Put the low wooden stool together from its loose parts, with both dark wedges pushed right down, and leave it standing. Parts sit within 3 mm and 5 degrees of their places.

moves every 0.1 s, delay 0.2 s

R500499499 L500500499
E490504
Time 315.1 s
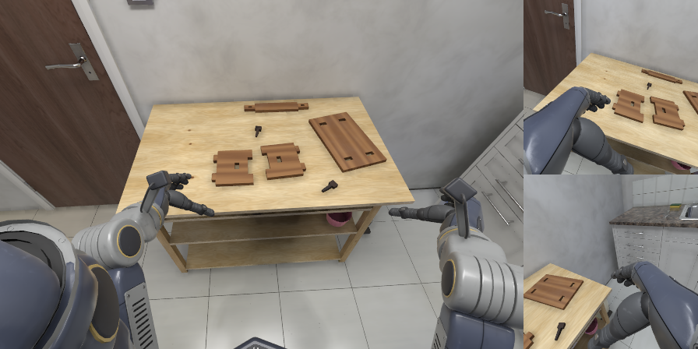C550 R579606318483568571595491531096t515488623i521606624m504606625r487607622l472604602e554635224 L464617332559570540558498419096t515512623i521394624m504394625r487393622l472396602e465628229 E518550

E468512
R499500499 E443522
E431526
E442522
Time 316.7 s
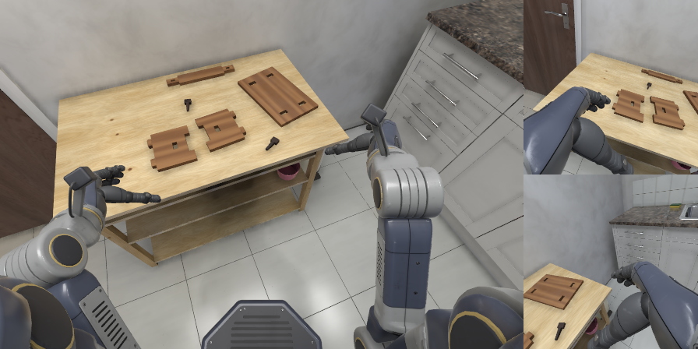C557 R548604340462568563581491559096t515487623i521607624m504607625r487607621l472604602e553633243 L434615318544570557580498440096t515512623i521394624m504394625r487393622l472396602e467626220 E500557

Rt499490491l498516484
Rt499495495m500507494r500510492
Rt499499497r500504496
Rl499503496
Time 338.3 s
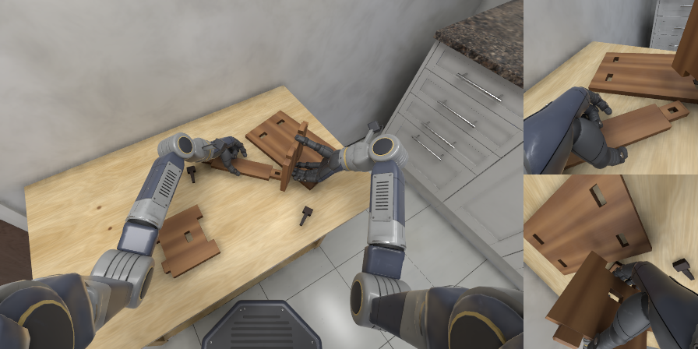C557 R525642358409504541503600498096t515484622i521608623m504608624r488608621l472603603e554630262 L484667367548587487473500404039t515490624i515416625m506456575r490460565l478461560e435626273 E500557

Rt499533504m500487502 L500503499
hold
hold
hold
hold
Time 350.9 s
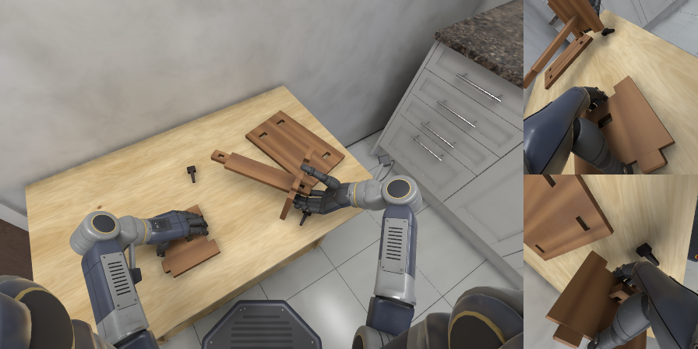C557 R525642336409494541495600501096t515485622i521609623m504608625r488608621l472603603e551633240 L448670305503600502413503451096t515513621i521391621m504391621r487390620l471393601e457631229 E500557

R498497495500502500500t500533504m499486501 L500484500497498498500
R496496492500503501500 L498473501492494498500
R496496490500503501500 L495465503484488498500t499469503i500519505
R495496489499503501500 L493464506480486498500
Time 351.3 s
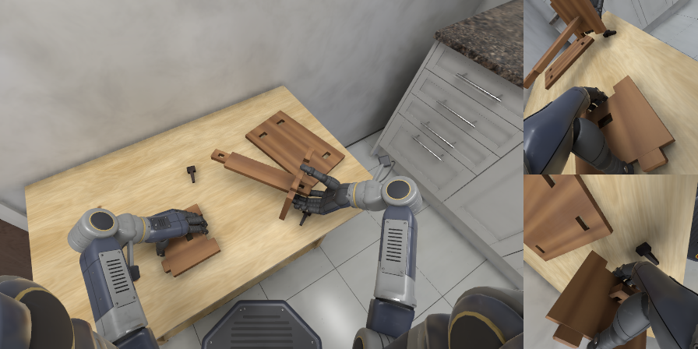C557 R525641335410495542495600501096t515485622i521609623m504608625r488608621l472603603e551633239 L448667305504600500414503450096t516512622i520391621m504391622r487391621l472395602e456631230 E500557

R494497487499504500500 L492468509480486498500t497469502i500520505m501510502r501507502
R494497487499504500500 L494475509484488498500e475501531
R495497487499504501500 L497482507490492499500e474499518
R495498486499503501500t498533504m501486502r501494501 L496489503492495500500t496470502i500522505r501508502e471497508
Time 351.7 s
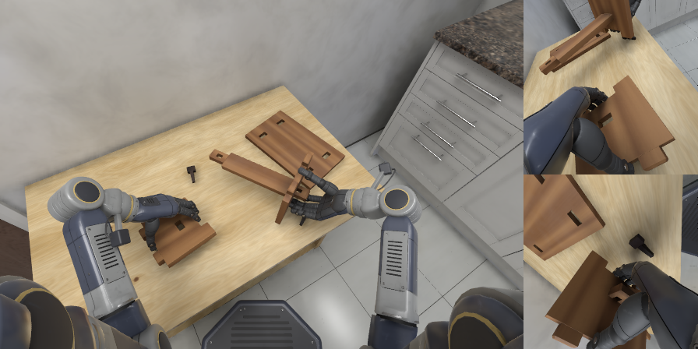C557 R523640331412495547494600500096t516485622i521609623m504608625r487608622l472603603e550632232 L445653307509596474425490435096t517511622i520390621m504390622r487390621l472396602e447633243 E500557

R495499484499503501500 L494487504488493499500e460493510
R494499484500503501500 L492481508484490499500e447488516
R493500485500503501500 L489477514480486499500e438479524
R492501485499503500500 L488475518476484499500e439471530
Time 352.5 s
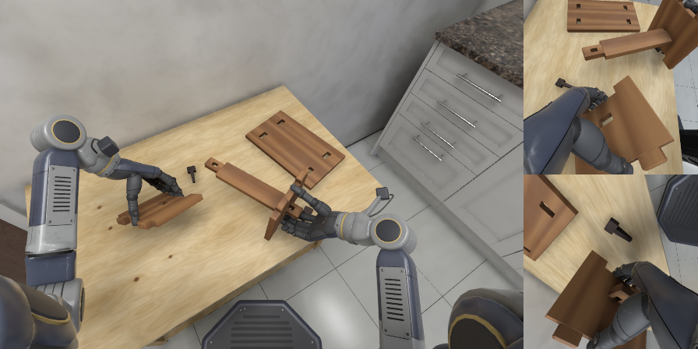C557 R517640319417496555494600498096t516485622i521609623m504608625r488608621l472603603e550627214 L439635316525572435448454428096t515511623i521389621m504389622r487389620l472396602e409620262 E500557

R491502487501499500500 L488487525476482502500e476457530
R490502488 L488490525476482503500e483458530
R490503488501498500500 L490496526477482504500e491460530
R490503489502498500500 L492501525477482504500e499464531
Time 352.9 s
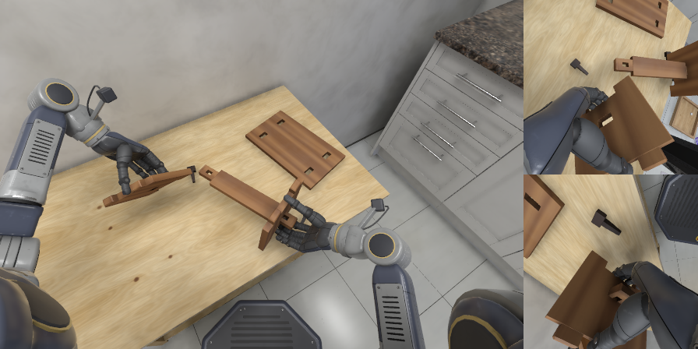C557 R513641313417496556494600498096t516485622i521609623m504608625r488608621l472603603e550623207 L434627326543545422467427440096t515511623i521389621m504389622r487389620l472396602e395602276 E500557

R491502490501498500500 L495507523478481505500e507474529
R492502492501498500500 L499514520479480505500t497472502i500523506r501510503e515489526
R492501493501498500500 L504523515479479505500
R493501494 L510531509480480506500
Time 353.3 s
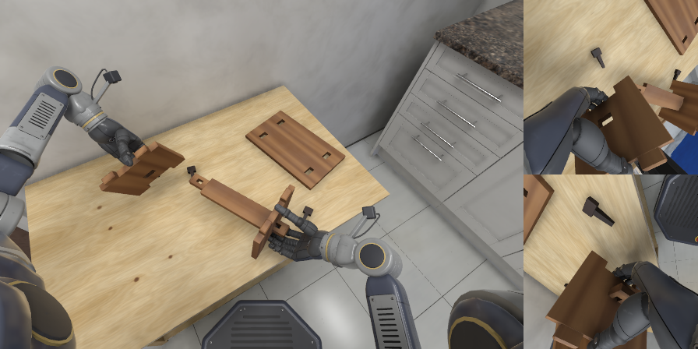C557 R509643309415496553495600499096t515485622i521609623m504608625r488608621l472603603e551621203 L431627338562521425486408463096t515511623i521389621m504389622r487389620l472396602e394587289 E500557

R494501495501499500500 L516535502483482505500
R495501496501498500500 L519533496486484504500
R496500496 L521520491492490503500
R496500497501499500500 L521505488
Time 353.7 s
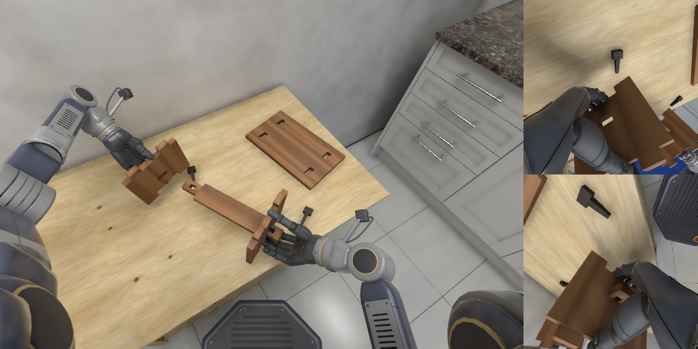C557 R505644306414496551496600501096t515485622i521608623m504608625r488608621l472603603e551620201 L435639344582506443501400491096t515511623i521389621m504389622r488389620l472396602e402590295 E500557

L514499491
Lt497473502i499524505r501511503
R501499499
hold
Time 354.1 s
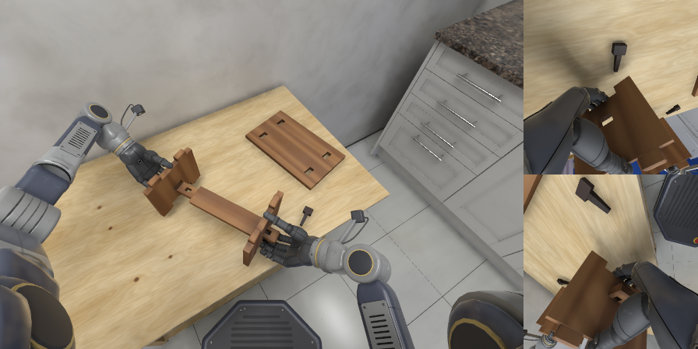C557 R503644306413496550497600501096t515485622i521608623m504608625r488608621l472603603e552620201 L443644340586504450504400498096t515511623i521389621m504389622r488389620l472396602e401597289 E500557

hold
R500499500 L501497498499498499500
R500499501 L501496498499497498500e497499497
R500500501 L502497498499498498500
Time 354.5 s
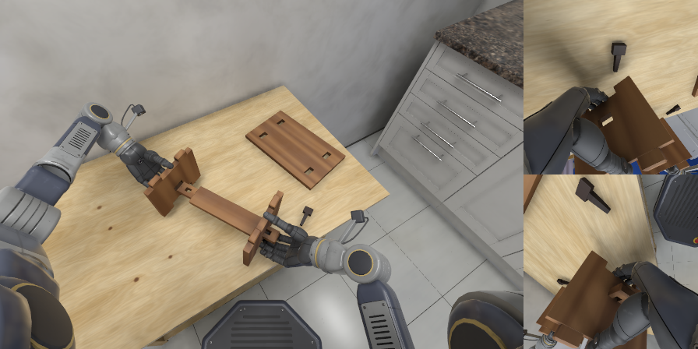C557 R503644306413496550497600501096t515485622i521608623m504608625r488608621l472603603e552620201 L443644340586504450504400498096t515511623i521389621m504389622r488389620l472396602e401597289 E500557

R499500500 L502499498t498474502
R499499500 L503499497
R498498501 L504499497
R496498502500500500500 L506499496
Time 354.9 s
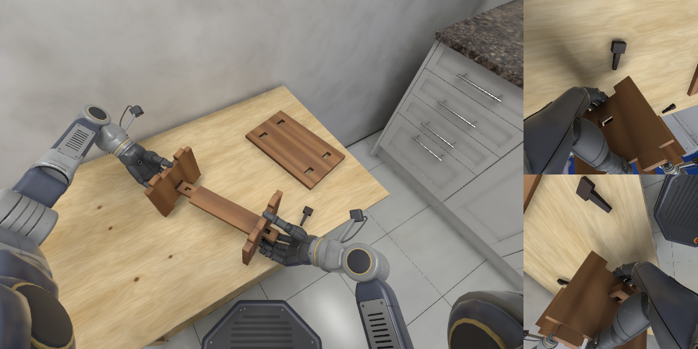C557 R502644306413496550497600501096t515485622i521608623m504608625r488608621l472603603e552620201 L443643340588501452501400500096t515511623i521389621m504389622r488389620l472396602e401597288 E500557

R493498503499500499500 L508499495
R489498505499500498500 L513498493
R485497506499500498500 L517498490500500499500
R484496506500500499500t501542503i499478505m500490500r500494502 L518499489t501468502i500520505m500510502r500508502
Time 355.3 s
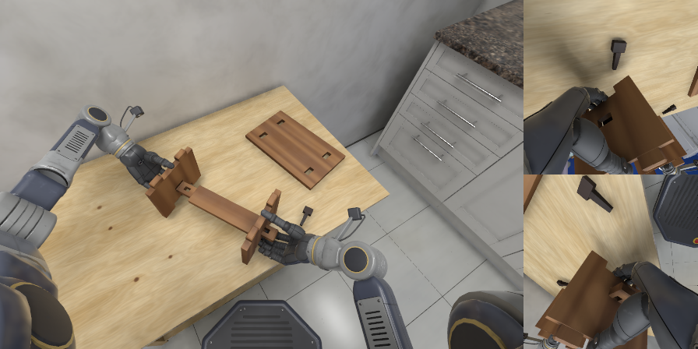C557 R502645307414499550499600500096t515485622i521609623m504608625r488608621l472603603e552621203 L444644340588503453503400499096t515511623i521389621m504389622r488389620l472396602e400597287 E500557

R485496506500499500500 L518499490
hold
hold
hold
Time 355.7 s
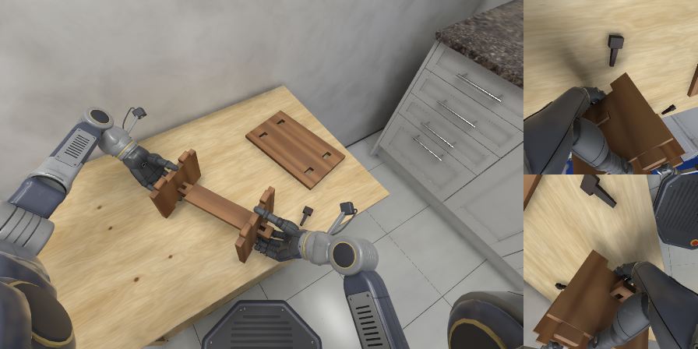C557 R499645309414504551503600498096t516488623i521612621m504611623r488611620l472603603e553623206 L446644338589504454503400498096t516510623i521387620m504388622r488388620l472395602e399599284 E500557

R497498500
R499499499500500500500
hold
R502498497 L500499500500500499500
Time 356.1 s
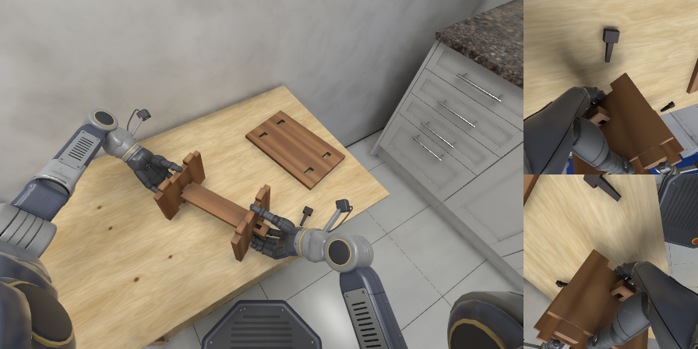C557 R496644310413503550502600498096t517489623i521613621m504611623r487611620l472603603e553624208 L449644337588502453502400499096t516510623i521387620m504388622r488388620l472396602e399600283 E500557

R506498495500500499500 L496499502499500498500
R510498493 L492498504499500497500
R511497492501501499500 L491498505499500496500
R511497493501501499500 L492499504499501496500
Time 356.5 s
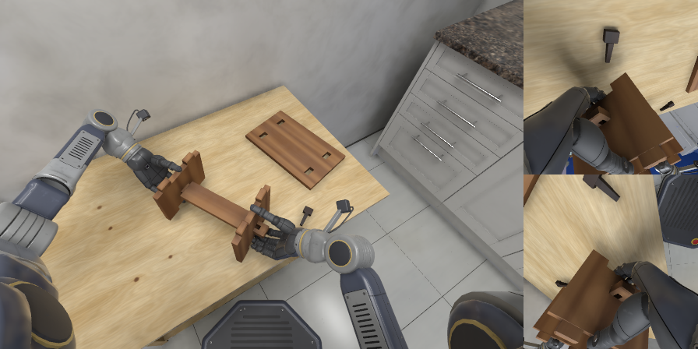C557 R497644309414504550503600498096t517489623i521613621m504611623r487611620l472603603e553623207 L448644337588500453500400500096t516510623i521387620m504388622r488388620l472396602e400600284 E500557

R511497493 L492499504500501497500
R509497494501500499500t498537502 L494498503500500498500
hold
L500499499
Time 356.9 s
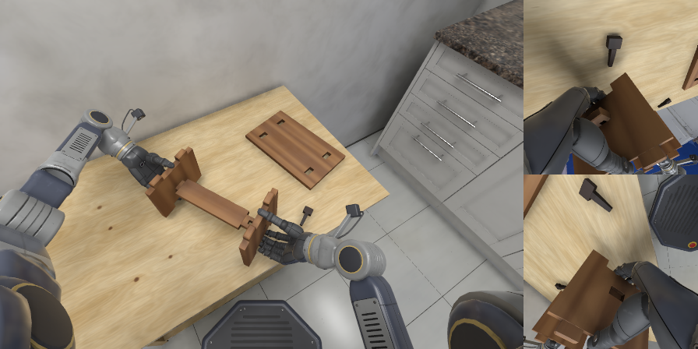C557 R502643306414505551505600499096t517489623i521613621m504611623r487611620l472603603e552621203 L444643340587494452494400501096t516510623i521387620m504388622r488388620l472396602e402598289 E500557

hold
R501500499
hold
hold
R502500499 L502498499499500499500
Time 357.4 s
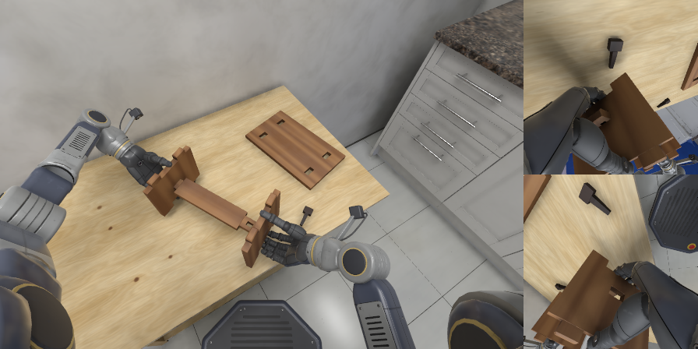C557 R503643306414505551505600500096t517489623i521613621m504611623r487611620l472603603e552620202 L443643340588494452494400501096t516510623i521387620m504388622r488388620l472396602e403598289 E500557

hold
hold
hold
R501500499500501501500t497538502i500475507 L500498498500500499500
L500499498499500497500
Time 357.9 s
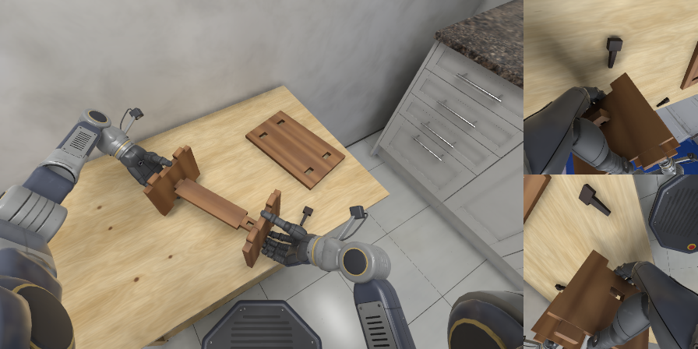C557 R503643306414505551505600500096t517489623i521613621m504611623r487611620l472603603e552620201 L443643340588493452493400502096t516510623i521387620m504388622r488388620l472396602e403597290 E500557

R501500499500501501500 L501499499498500497500
R502500499501502502500 L501499500498500497500t498468502r500508502
R502500499501502502500 L500499499498500497500
L501499498498500497500
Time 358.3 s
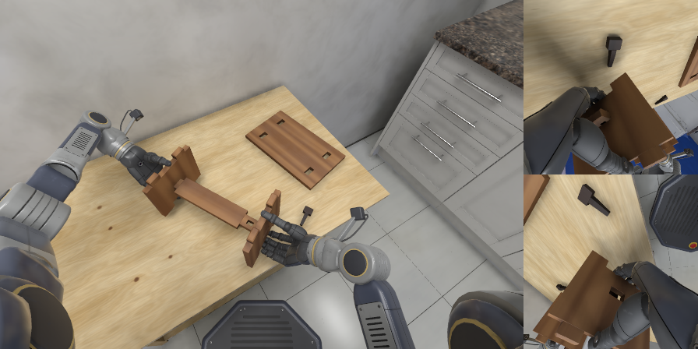C557 R503643306415503552504600500096t515489623i521613621m504611623r487611620l472603603e552620201 L443643340587489452490401504096t516510623i521387620m504388622r488388620l472396602e404597291 E500557

R501499500500501501500
L501499499
Rt500538502
hold
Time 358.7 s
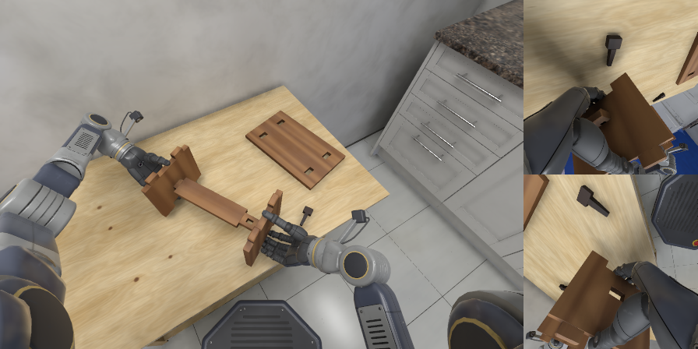C557 R503643306416502554502600500096t515489623i521613621m504611623r487611620l472603603e552619200 L443643340587486453487401506096t516510623i521387620m504388622r488388619l472396602e406597293 E500557

hold
hold
R500499498
R500498498
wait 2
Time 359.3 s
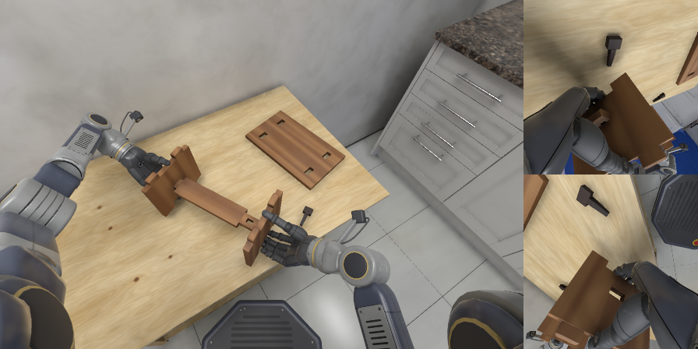C557 R503643306416502554502600500096t516489623i521613621m504611623r487611620l472603603e552619200 L443643340587486453487401506096t516510623i521387620m504388622r488388619l472396602e406597293 E500557

hold
R500500499
Rt501538502i499475506
R499500499 L502498498
R498499500
R498499501 L503499497
R498499501 L505499497
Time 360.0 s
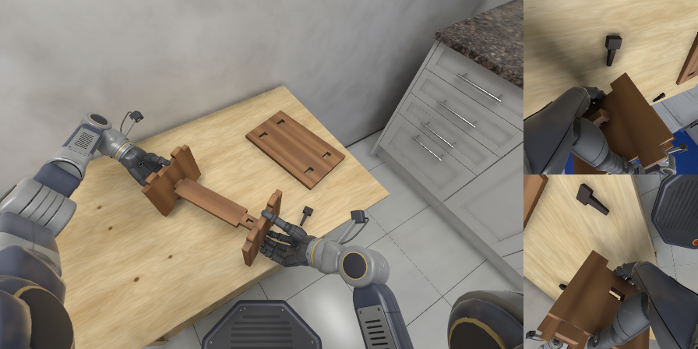C557 R503643306416502554502600500096t517489623i521612621m504611623r487611620l472603603e552619200 L443643340587486453487401506096t516510623i521387620m504388622r488388619l472396602e406597293 E500557

R497500501 L505499496
R496499501 L505498496
R496499502 L505498496501500501500
R496499502 L506498496502500503500
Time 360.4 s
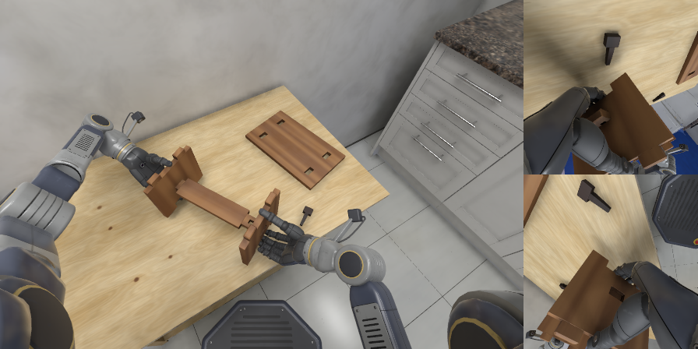C557 R501643307416502554502600500096t517489623i521612621m504611623r487611620l472603603e552620201 L445643340587486453487401506096t516510623i521387620m504388622r488388619l472396602e405598291 E500557

R497499501 L505498496502500504500
R498499500 L504498497502500504500e493499493
R499500500 L503498498e495497496
L502498499501500501500
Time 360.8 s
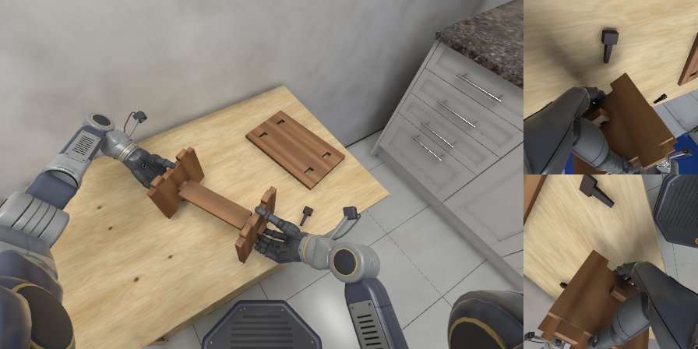C557 R499643308416502554502600500096t517489623i521612621m504611623r487611620l472603603e552621202 L447643338587490452491400503096t516510623i521387620m504388622r488388619l472396602e403600288 E500557

L501499499
hold
hold
hold
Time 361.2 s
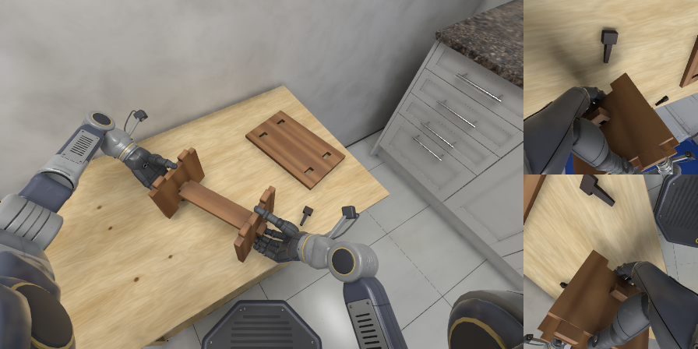C557 R499643308416502554502600500096t517489623i521612621m504611623r487611620l472603603e552621203 L447643338588493452493400502096t516510623i521387620m504388622r488388619l472396602e401599287 E500557

R498499500 L502499498
R496499501t498538502i499476507m501487502 L503499497
R495499503 L504499497
R494499503 L505498497
R495499502 L505498497
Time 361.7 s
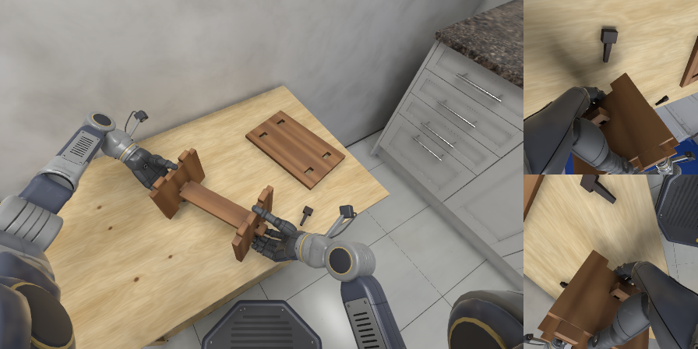C557 R497643309416502554502600500096t517489623i521613621m504611623r487611620l472603603e552622204 L448643338588493452493400502096t516510623i521387620m504388622r488388619l472396602e401600286 E500557

R497499501 L504499497
R498499501
L502499498
R499499500
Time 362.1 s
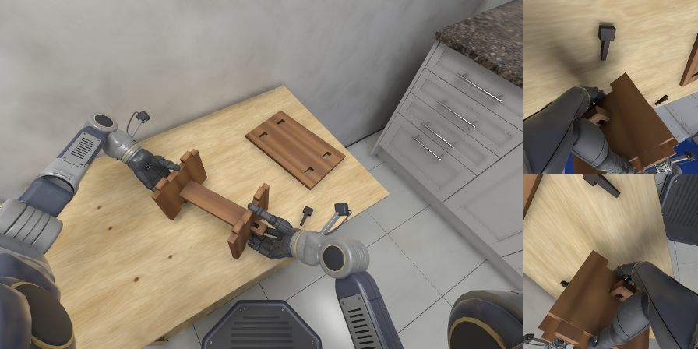C557 R495643310416502554502600500096t516489623i521613621m504611623r487611620l472603603e552623206 L449643337588493452493400502096t516510623i521387620m504388622r488388619l472396602e401600285 E500557

hold
hold
R501508498 L504508497
R502518497 L505517496
R502520497 L506520496
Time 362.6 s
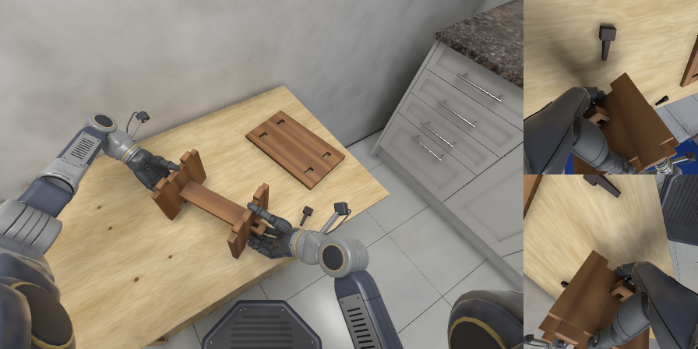C557 R495643311416502555502600500096t516489623i521613621m504611623r487611620l472603603e552623206 L449643337588493453493400502096t516510623i521387620m504388622r488388619l472396602e401600285 E500557

R502517498 L505517497
R501512499 L504512497
R500507499 L503507497500500500500
R499503499501499500500 L503503498
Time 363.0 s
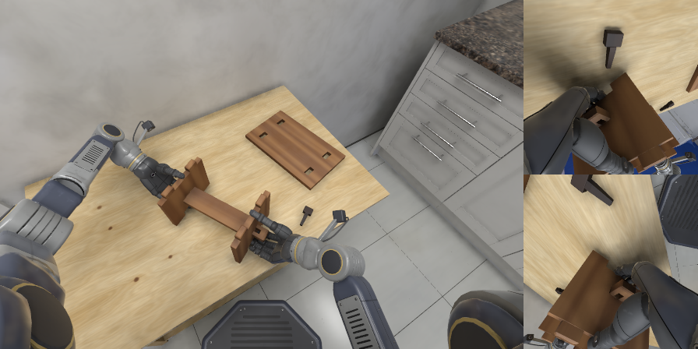C557 R496652310416502554502600500096t516489623i521613621m504611623r487611620l472603603e552622204 L450652336588493453493400502096t516510623i521387620m504388622r488388619l472396602e404603286 E500557

hold
hold
Rt499529503i500482506m501490502r501494502 Lt498476503i500515505m501508502r501506502
Rt499510502i500494503m500497501r500498501 Lt499492502i500505502m500503501r500502501
Rt500499500i500501500m500501500r500501500 Lt500501500i500499500m500499500r500499500
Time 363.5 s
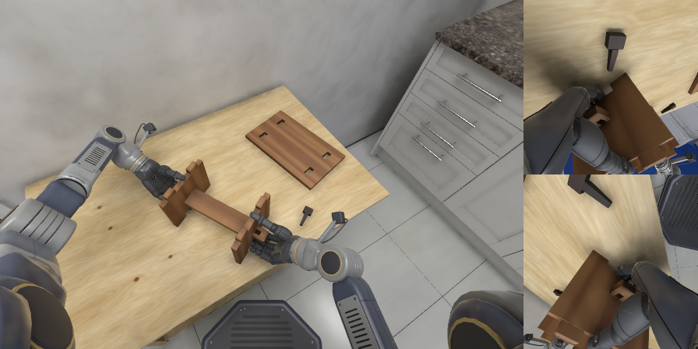C557 R496653310416502554502600501096t516489623i520613621m504611623r487611620l472603603e552622205 L450653336588494453494400502096t516510623i521387620m504388622r488388619l472396602e405603287 E500557

Rt500497500i500501499m500502499r500502499l500502499 Lt501501500i500498498m500498498r500498498l500498499
Rt500497500i500505497m500503498r500503498l500503498 Lt501502500i500497497m500496497r500496497l501501500
Rt500498499i500504497m500504496r500503497l500504497 Lt501502500i500496497m500495496l500496497
R500500499t500490494i500509492m500512490r500508493l501506495 Lt500511494i500489492m500488492r500492494l500490492
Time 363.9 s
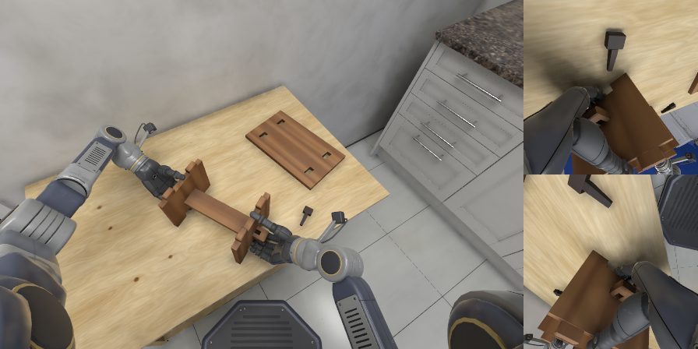C557 R496653310416502554502600501096t516485622i521615620m504613623r487614619l472604603e552622205 L450653336588493453494400502096t516514622i521385618m504387621r488386618l472395602e405603287 E500557

Rt499489494m500512490r500506495 Lt498514491i500491494m500487491r500496497
Rt499493496i500507493m500512491r500502498l500506496 Lt497509494i500497498m500486491r500499499
Ri500498501m500513492r500498501 Lt499501499i500502502m501485491l500499499
Rt500501500i500493505m500514492l500504497 Lm501484491
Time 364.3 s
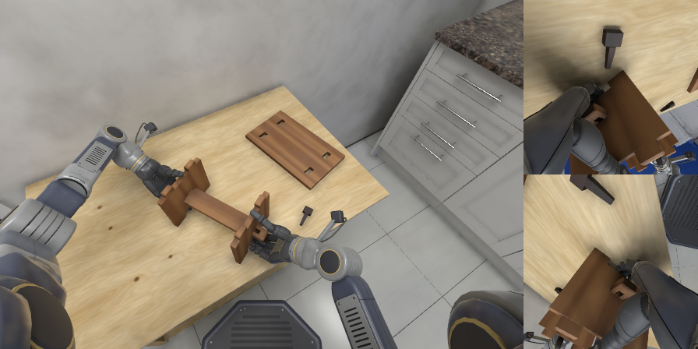C557 R495652311416500554501600501096t516476617i521623613m504616617r487621613l473607600e552622205 L451652336588493452493400502096t515526616i521376612m504384617r488380613l472386594e405603287 E500557

Rt500501500i500492505m500515492l499505496 Lt501497501i501504503m501483491
Ri500496503m501515492 Li501505504m501482491
Ri500498501m501516491 Lm501481490
Ri500498501m500517491 Li500505503m501480489
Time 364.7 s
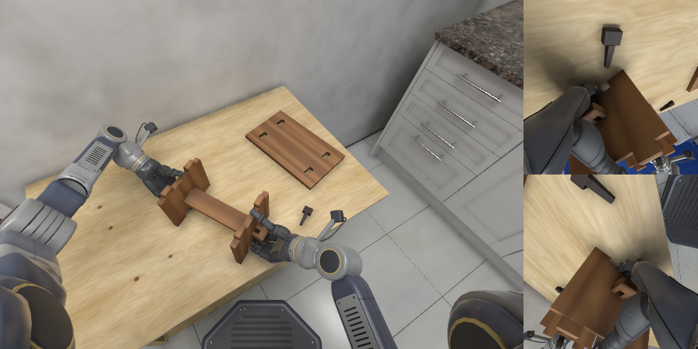C557 R495652311416500554501600502096t516476617i521618617m504617615r487618615l473612597e552623206 L451652336588492452493400502096t515524616i521379615m504383616r488382615l472386594e405603287 E500557

Rm500518491 Lm501479488
Ri500497502m500519491 Li500504502m501478488
Rm500519491 Li500504502m501477488
Rm500519490 Lm501477487
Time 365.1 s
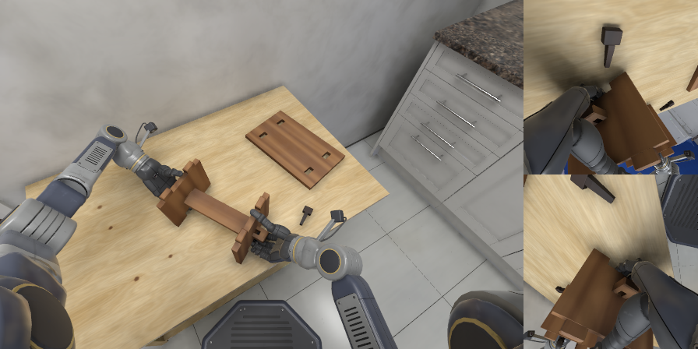C557 R495652311416500554501600502096t515477617i521618617m504619615r487618615l472613596e552623206 L451652337588492452492400502096t515523617i521382617m504382615r488382615l472386594e405603287 E500557

Ri501497501m500519489 Lm500477486
R502506498499500498500i501497501m500519489 Li499503501m500477486
R501505499498500496500 L499504500502500503500m500476485
R500504500496500494500m500520489 L500503499503500506500m501476485
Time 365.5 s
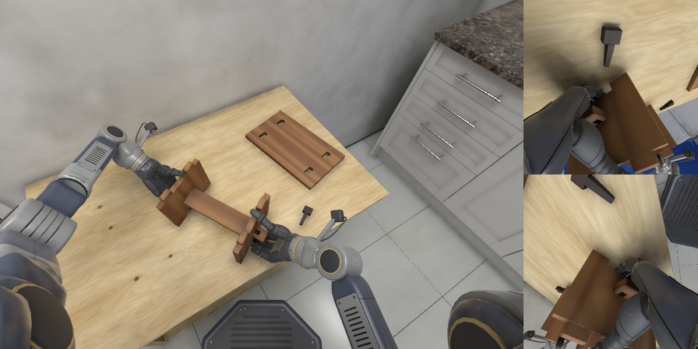C557 R495652311416500554501600501096t515476617i521617618m504621615r487618615l472613596e552623206 L451651337588492452492400502096t515523617i521383618m504380615r488382615l472386594e405603288 E500557

R500503500496500494500 L500503499504499506500i500502501m501476485
R502503499497500495500 L498503500503499505500
R507504496 L492503503502500504500i500501501
R514504493499500498500m499514490 L485504508i500501501
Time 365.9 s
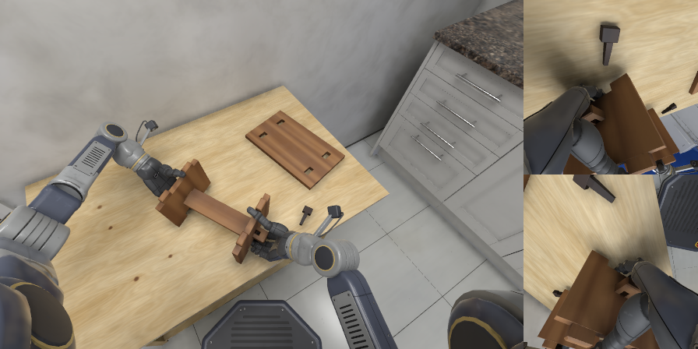C557 R494651311416507554507600498096t515476617i522616618m504626614r487618615l472613596e552624208 L452651336588499453498400499096t515523617i521384618m504375614r488382615l472386594e403604285 E500557

R519504489 L480503511
R522502487i499498500m500512491 L478502512m500482487
R524498486i499501499m500510492 L475498513m500483487
R525494486m500508494 L474494513i501500500m500486489
